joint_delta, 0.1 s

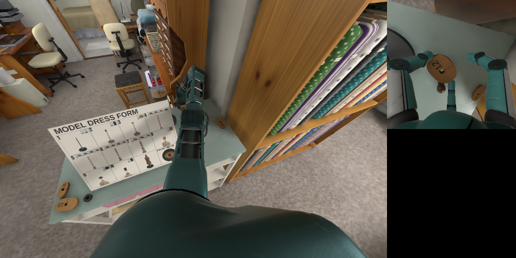R joints 27 68 37 35 -98 87, 662 -243 845, 13 -16 -98, -37 -92 10, 79, tips 0 -50 152, 36 21 152, -44 26 152. Torso joints 505. Base. Head -24 52. Camera 99 -31 1392, 56 -25 -79, -41 -91 0

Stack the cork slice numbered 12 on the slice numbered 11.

R500498497500504497485t500506500i501500500m509495499 T517 B500500500
